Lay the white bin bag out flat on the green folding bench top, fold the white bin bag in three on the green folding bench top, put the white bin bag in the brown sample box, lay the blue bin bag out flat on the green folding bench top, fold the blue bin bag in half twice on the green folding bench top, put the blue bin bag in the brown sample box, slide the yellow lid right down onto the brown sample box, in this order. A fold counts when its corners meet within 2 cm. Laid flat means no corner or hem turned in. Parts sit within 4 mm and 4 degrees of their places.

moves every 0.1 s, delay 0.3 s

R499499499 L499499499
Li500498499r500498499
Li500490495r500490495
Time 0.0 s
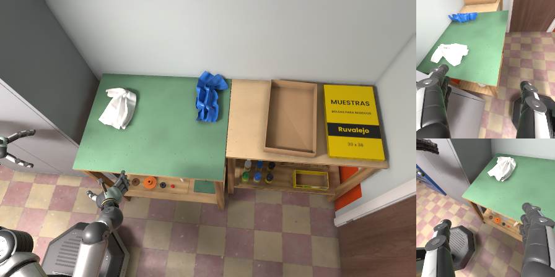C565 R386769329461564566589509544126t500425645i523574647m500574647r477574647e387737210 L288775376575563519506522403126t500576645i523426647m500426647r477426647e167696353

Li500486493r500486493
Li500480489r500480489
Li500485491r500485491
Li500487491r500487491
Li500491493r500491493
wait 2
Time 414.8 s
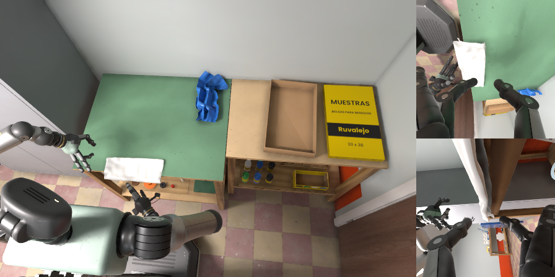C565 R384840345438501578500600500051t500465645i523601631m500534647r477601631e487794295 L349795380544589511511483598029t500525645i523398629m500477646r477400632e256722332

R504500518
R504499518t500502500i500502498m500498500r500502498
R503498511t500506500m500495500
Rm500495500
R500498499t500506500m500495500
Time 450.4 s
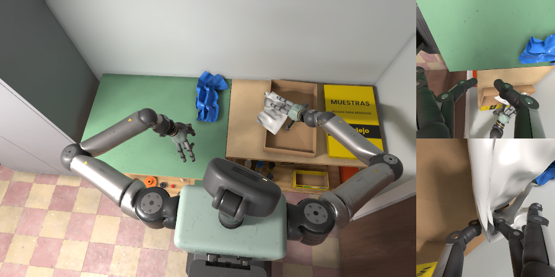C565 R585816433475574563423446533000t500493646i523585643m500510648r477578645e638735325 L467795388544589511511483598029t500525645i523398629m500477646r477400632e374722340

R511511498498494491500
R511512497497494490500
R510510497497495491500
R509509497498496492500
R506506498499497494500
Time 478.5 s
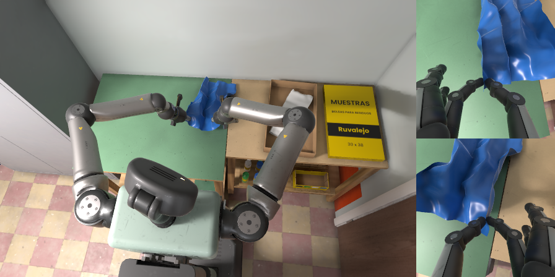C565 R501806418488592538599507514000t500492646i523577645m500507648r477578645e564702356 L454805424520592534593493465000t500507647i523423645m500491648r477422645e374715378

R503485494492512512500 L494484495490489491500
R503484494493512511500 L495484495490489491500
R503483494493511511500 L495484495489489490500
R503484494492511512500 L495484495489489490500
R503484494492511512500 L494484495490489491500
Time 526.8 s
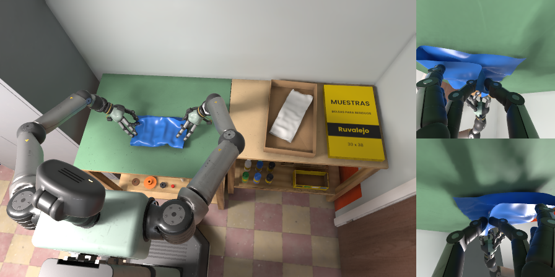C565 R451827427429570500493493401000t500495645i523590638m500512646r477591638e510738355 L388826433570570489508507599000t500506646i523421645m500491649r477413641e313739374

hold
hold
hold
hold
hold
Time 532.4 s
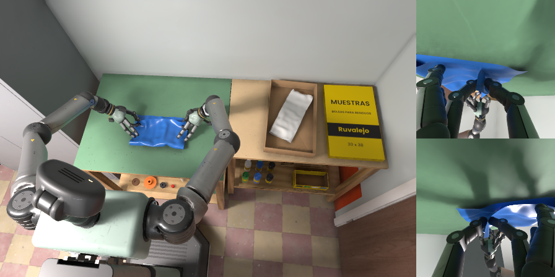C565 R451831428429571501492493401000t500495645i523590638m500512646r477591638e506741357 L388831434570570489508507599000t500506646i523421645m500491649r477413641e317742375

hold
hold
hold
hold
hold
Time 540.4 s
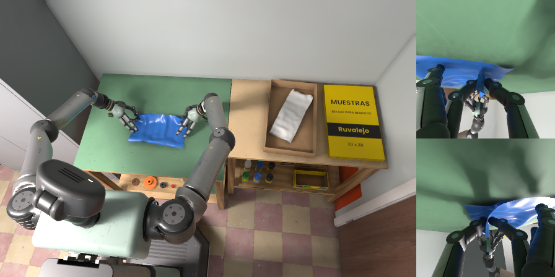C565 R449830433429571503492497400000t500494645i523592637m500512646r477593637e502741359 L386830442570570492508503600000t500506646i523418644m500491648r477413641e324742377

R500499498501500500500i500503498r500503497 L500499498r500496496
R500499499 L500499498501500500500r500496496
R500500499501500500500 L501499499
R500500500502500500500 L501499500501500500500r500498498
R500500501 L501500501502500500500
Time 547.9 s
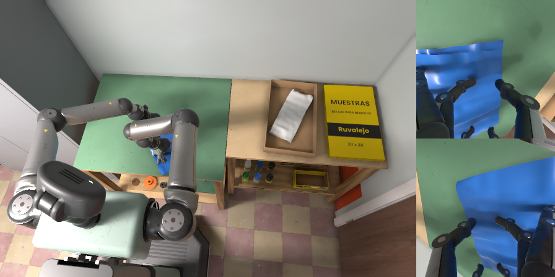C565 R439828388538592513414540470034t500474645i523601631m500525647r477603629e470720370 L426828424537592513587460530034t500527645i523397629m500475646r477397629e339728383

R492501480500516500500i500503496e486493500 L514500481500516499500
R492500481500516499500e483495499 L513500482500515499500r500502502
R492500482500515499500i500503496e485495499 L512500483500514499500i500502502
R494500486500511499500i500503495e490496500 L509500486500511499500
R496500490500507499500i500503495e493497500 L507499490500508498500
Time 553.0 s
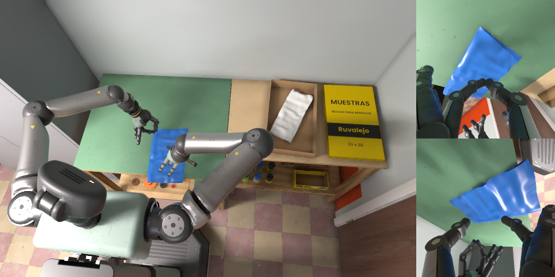C565 R447806375473590536451520415057t500462645i523600631m500537647r477603629e530705339 L416807409530594486586480547000t500508645i523407636m500494647r477404635e334714382

R507499499505483506500 L491499497496494502500
R506499498505484506500 L492499497496494502500
R503502494507486504500 L494499496496494501500t500497499m500504498
R499505488510489503500e509516477 L497500496497493499500
R495509481513492503500 L500501495498491497500
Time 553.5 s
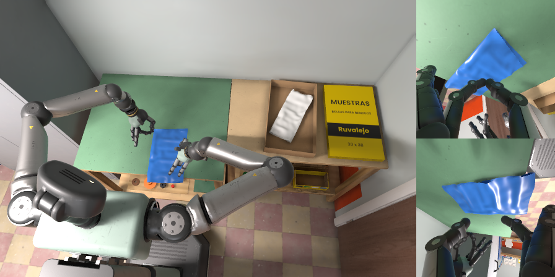C565 R451805376455583531475522406057t500462645i523600631m500537647r477603629e544715319 L412807408529594481580487558000t500508645i523410638m500494647r477405636e332715382

R491512475516494502500 L502501494498490496500
R489514472518496502500e506525467 L504500493499490495500
R489515471518497502500 L504502493499490495500
R490515471518498502500 L504502494499490495500t500498498
R489516471519498502500 L504502494499489495500
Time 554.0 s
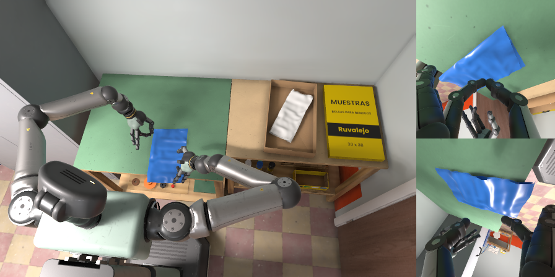C565 R449810367442571540492543410057t500462645i523600631m500537647r477603629e549724304 L412807405535592481569488572000t500508645i523410638m500494647r477405636e327719381

R489516472519498501500e498526490 L504502494499489495500
R489515473519498501500e495531494 L504502494499490495500
R491516475519498501500e493533497 L504501495499492495500
R492516479519498500500e490535500 L502501496499494496500
R494515484519499499500 L501500496499496498500
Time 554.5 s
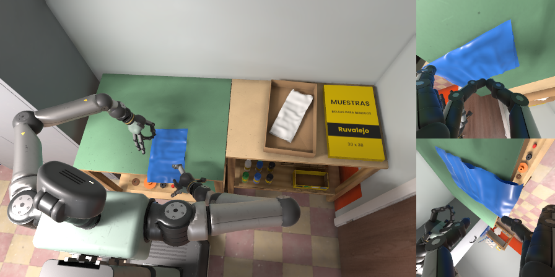C565 R444817353438555557493568427058t500462645i523601631m500537647r477603629e550736293 L415808403545588487553485583000t500509644i523410638m500494646r477405636e319725378

R497514488519500499500 L500499498500498499500
R498515491518500498500e486533497
R498515492518500498500
R498517493518500498500
R499519495518500498500 Lm500503498
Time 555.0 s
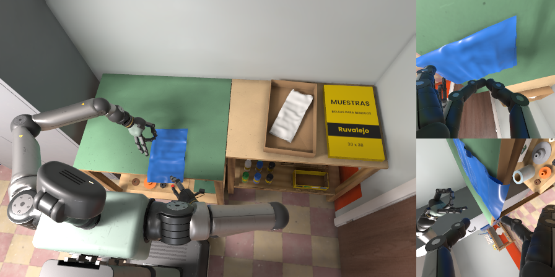C565 R441826343437530572496591458058t500462645i523601631m500537647r477603629e544754292 L417809401551585491544483588000t500509644i523410638m500495646r477405636e315728377

R499520498516500498500
R499521501514501498500
R499519502511501499500 Lm500503499
R500513502507500499500
R500508501504500499500
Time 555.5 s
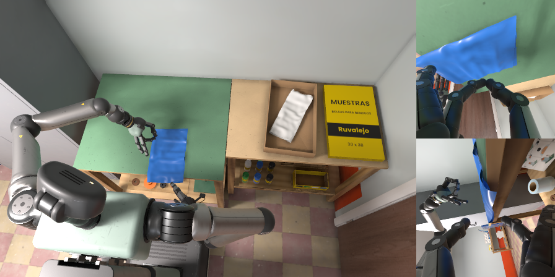C565 R441836341437507577499599490058t500462645i523601631m500537647r477603629e535772291 L417809401551585491544483588000t500509644i523410638m500494646r477405636e315728377

hold
hold
hold
hold
hold
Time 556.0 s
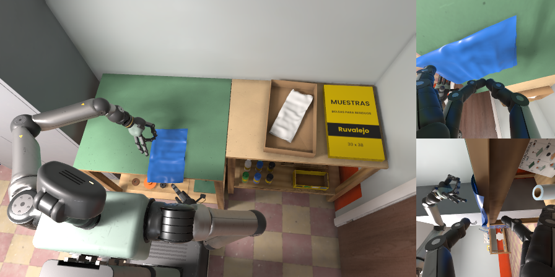C565 R441841342438500578500600500058t500462645i523601631m500537647r477603629e528780290 L417809401551585491544483588000t500509644i523410638m500494646r477405636e315728377

R499500500
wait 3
R499499510
R499499521
R499499525 L499500500
R499499522t500502500i500502498m500498500 L499500500500499500500
R500498514t500505500m500495500 L500499499501498501500
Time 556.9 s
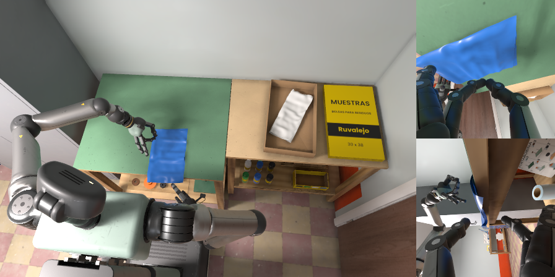C565 R441841344438500578500600500058t500462645i523601631m500537647r477603629e528780291 L417809401551585491544483588000t500509644i523410638m500494646r477405636e315728377

L502498500503497502500
R500497499t500505500m500495500 L506497501505494504500
R500496499t500506500m500495500 L509497502506491507500
R500496499t500506500m500495500 L510497502507490509500
R500496499t500506500m500495500 L512496503508488509500
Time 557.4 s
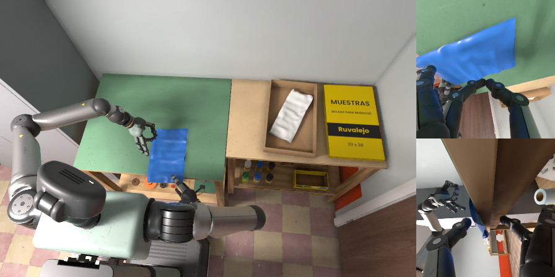C565 R440841354438500578500600500051t500465645i523600632m500534647r477603629e528779295 L417809401550586494542482589000t500509644i523410638m500494646r477405636e315728377

R499495499t500506500m500495500 L513496503508487509500
R499495499t500506500m500495500 L512497503508488510500e538487509
R499495499t500506500m500495500 L512497503509488510500e543486507
R499495499t500506500m500495500 L513497504509487510500
R499495499t500506500m500498500 L513497503508487510500
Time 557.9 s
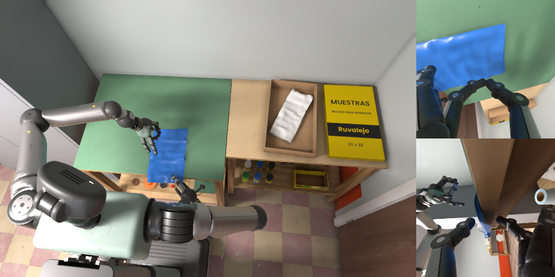C565 R440839353438500578500600500037t500472645i523600632m500527647r477603629e529778295 L423808404535593514526476593000t500509644i523410638m500494646r477405636e327724381

R499495500t500506499m500498499 L512497502508488509500e551485499
R499495500t500506500m500497499 L511498499507490507500e546482496
R499496500t500506500m500497499 L510500496506493506500e541484494
Rt500505500m500497499 L509503491504495504500e534486493
Rt500506500m500497499 L509506487502497502500e527489493
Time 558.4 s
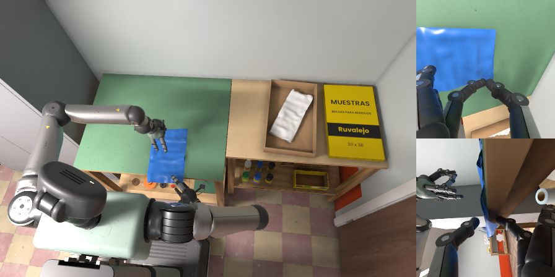C565 R440837353438501578500600499029t500480645i523600632m500527648r477603629e530777295 L430807407512593534510465593000t500509644i523410638m500494646r477405636e352717383

Rt500506500 L508507485e523491493
R499500500t500506500m500497499 L508507483
Rt500506500m500498499 L508507483
R499500500t500502499m500495499r500499501 L508508483
R499500500t500503498i500501499m500490498r500496503 L508508484
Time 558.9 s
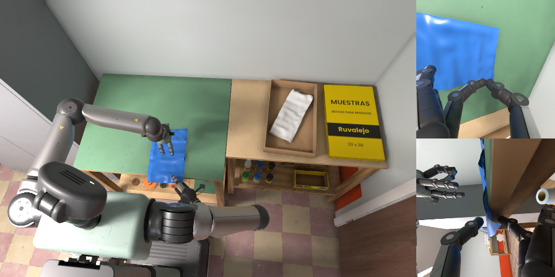C565 R440836353438500578500600500025t500487645i523600632m500530648r477603629e531777295 L435809403502591541505459591000t500509644i523410638m500494646r477405636e370709380

Rt500505497i500497503m500486497r500494505 L508507484
R499500499t500506497i500494505m500486496r500494505 L507506485
Ri500493505r500494505 L506505487
R499499499i500493505r500494505 L504503491
Rm500487497r500493505 L501501494
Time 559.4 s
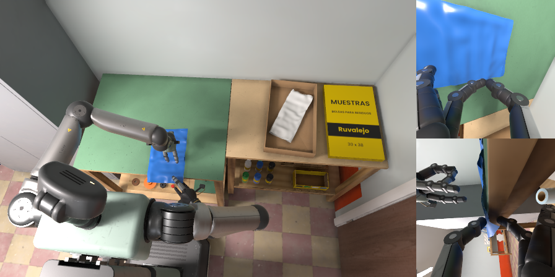C565 R440837353437500578500600499016t500494644i523598633m500528647r477599631e530777295 L440814394502591541505459591000t500509644i523410638m500494646r477405636e377712378

Ri500494504r500493504 L500500497
Rr500493504
Rr500493504 L499499499
Rt500501500i500498501m500487496r500493504
Rr500493504
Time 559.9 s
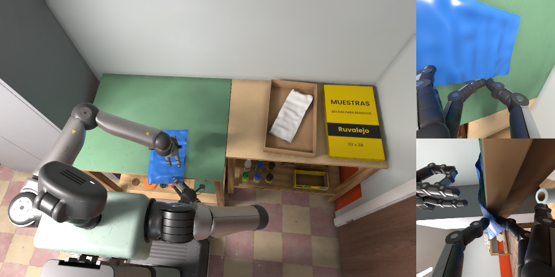C565 R440837353438500578500600500011t500498642i523590639m500526647r477590639e530777295 L443815390502591540505459591000t500509644i523410638m500494646r477405636e380714377

Ri500499501r500494503
Ri500498501 Lm500504498
Ri500499501
Ri500501499 Lm500504499
Ri500501499r500499500
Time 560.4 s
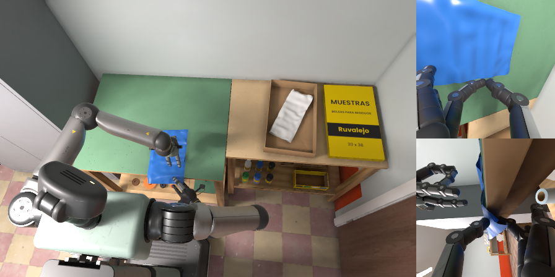C565 R440837353438500578500600500010t500499642i523585642m500526647r477581644e530777295 L443816390502591540505460591000t500509644i523410638m500494646r477405636e380714377

Ri500503498
Ri500505497
hold
hold
hold
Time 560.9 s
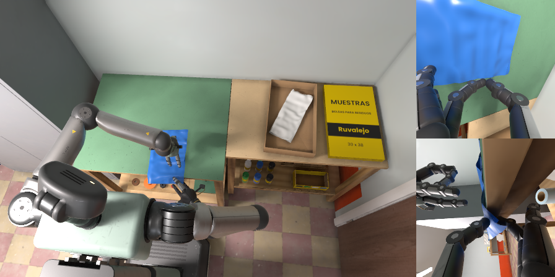C565 R440837353438500578500600500010t500499642i523583644m500526647r477577645e530777295 L443815390502591540505460591000t500509644i523410638m500494646r477405636e380714377

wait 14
Lm500503498
hold
hold
R499498498 Lm500503499
R499498497
R499498496
R499498495
hold
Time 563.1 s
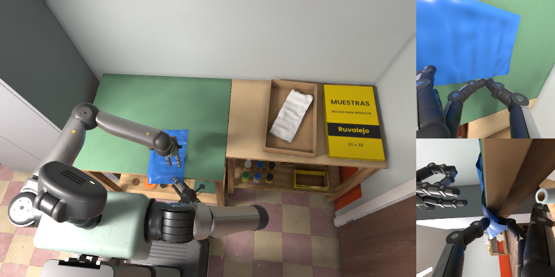C565 R440837353438500578500600500010t500499642i523589640m500526647r477577645e530777295 L443816390502591540505460591000t500509644i523410638m500494646r477405636e380714377

R499500497t500502500m500493498
Rm500495499
hold
Rt500503499
R499499499m500494499
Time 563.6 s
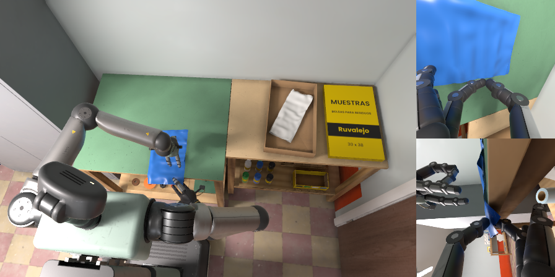C565 R440837352438500578500600500000t500499642i523589640m500516644r477577645e530777294 L443815390502591541505459591000t500509644i523410638m500494646r477405636e380714377

Rt500504499
hold
Rm500494498
Rm500493498
Rt500505498
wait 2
Rm500492497 L499501498
L499504497
L499509495
L499512494
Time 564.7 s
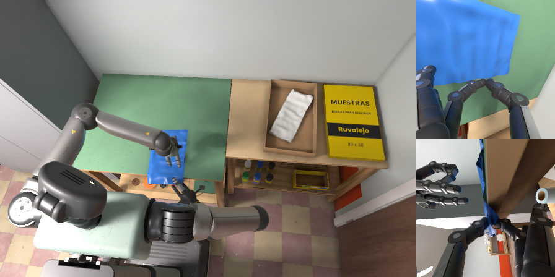C565 R440837352438500578500600500000t500500643i523589640m500517645r477577645e530777294 L443815390502591540505460591000t500509644i523410638m500494646r477405636e380714377

L499513495
L499513497
L499511501
L499509504
L499505509
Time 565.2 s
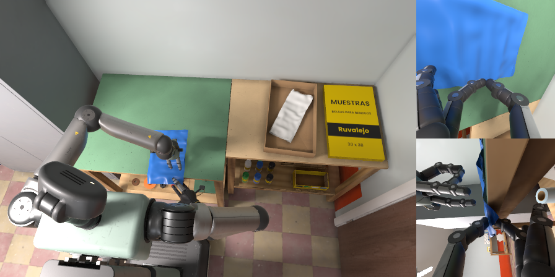C565 R440837352438500578500600500000t500500643i523589640m500517645r477577645e530777294 L443821388502591540505459591000t500509644i523410638m500494646r477405636e382718376

L500503512
L500501514
L500500516
L500499517t500497499m500504498
L500499517t500494498i500500501m500509496r500499499
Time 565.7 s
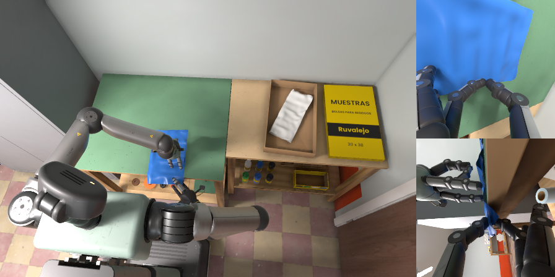C565 R440837352438500578500600500000t500500643i523589640m500517645r477577645e530777294 L443825391502591541505459591000t500509644i523410638m500494646r477405636e381721377

L500499516t500492497i500504503m500511495r500502501e502497501
L500499517i500507504m500511495r500503502
L501498517r500503502
L500499516t500493498i500506503
L500499517t500492498i500506503m500512496r500499500
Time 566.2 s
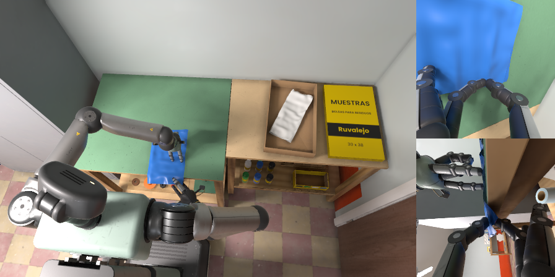C565 R440837352438500578500600500000t500500643i523589640m500517645r477577645e530777294 L443826401502592540505460591000t500508644i523410639m500495646r477407637e380720377

L500499517i500506503m500512495
L500499516m500512495
L500499516r500501500
L500499517r500503501
L500499517r500504502
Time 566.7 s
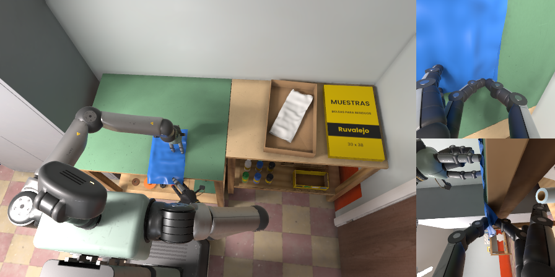C565 R440837352438500578500600500000t500500643i523589640m500517645r477577645e530777294 L444826410502591540505460591000t500507645i523419643m500494647r477412641e380721377

L500499517r500505503
L500498516r500506503
L500498516e502510499
L500499517e502512499
L500500517r500503501
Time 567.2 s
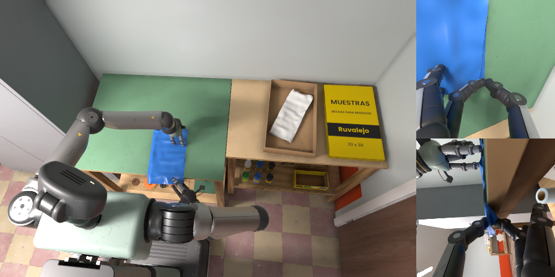C565 R440837352438500578500600500000t500500643i523589640m500517645r477577645e530777294 L445826421502592540505460591000t500507645i523422645m500494647r477415642e381722377

L501499517
L501498517
L500498516e506510496
L499497515e506510496
L499495513e508505496
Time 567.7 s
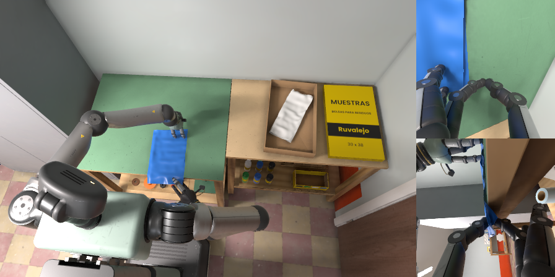C565 R440837352438500578500600500000t500500643i523589640m500517645r477577645e530777294 L445826431503592540505460591000t500507645i523422645m500494647r477422645e383726376

L499491509e505500498
L497485507
L491480504
L486477501
L481476500
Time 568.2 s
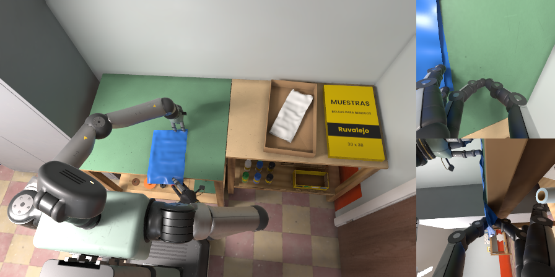C565 R440837352438500578500600500000t500500643i523589640m500517645r477577645e530777294 L446824439503592540505460591000t500507645i523422645m500494647r477422645e385728374

L480475499t500497499m500506498r500499500
L480476498500500501500t500498499i500495497m500505498r500494497
L482479498i500492496r500491496
L487484498i500491495r500491495
L491490499t500497498i500493496r500493496
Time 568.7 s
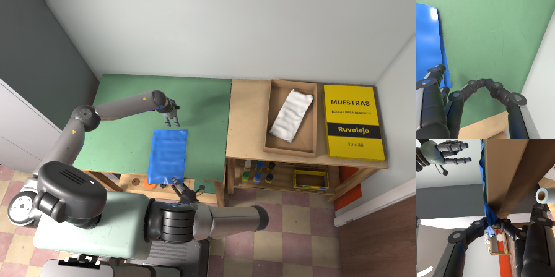C565 R440837352438500578500600500000t500500643i523589640m500517645r477577645e530777294 L438812440503591541505459591000t500507645i523422645m500494647r477422645e375719379

L495495499i500495497
L498498499r500497498
Li500498499m500505498
Lt500498499m500504498
hold
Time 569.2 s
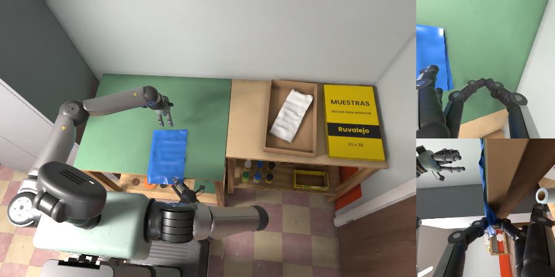C565 R440837352438500578500600500000t500500643i523589640m500517645r477577645e530777294 L432805439502591540505459591000t500508645i523412639m500494647r477412640e368714381

hold
hold
hold
hold
hold
hold
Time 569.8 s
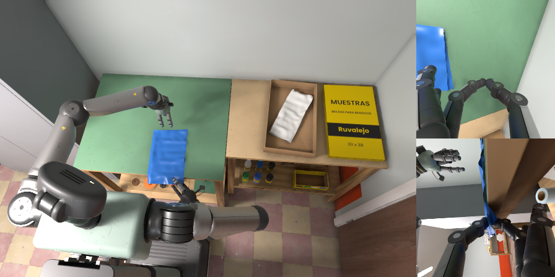C565 R440837352438500578500600500000t500500643i523589640m500517645r477577645e530777294 L432805439502591540505460591000t500508645i523410638m500494647r477410638e369714381

hold
hold
hold
hold
hold
